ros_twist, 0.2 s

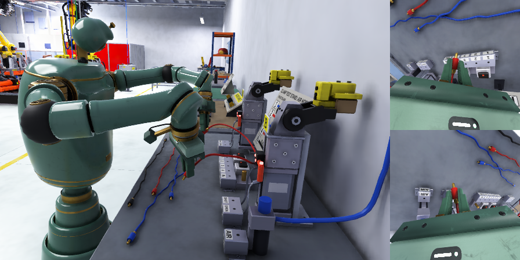R 514 -377 197, 6 36 -93, -51 81 28, 14. L 549 58 195, 5 -35 -94, 54 80 -27, 14. Base. Camera 559 -1049 494, -4 96 -27, 100 5 3

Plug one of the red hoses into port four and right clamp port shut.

right_twist: {linear: {x: 0.082, y: 0.095, z: 0.008}, angular: {x: 0.20, y: -0.55, z: -0.19}}
right_gripper: {position: 0.000}
left_twist: {linear: {x: 0.032, y: -0.028, z: 0.003}, angular: {x: -0.21, y: -0.53, z: 0.21}}
left_gripper: {position: 0.000}
cmd_vel: {linear: {x: 0.000, y: 0.000}, angular: {z: 0.00}}
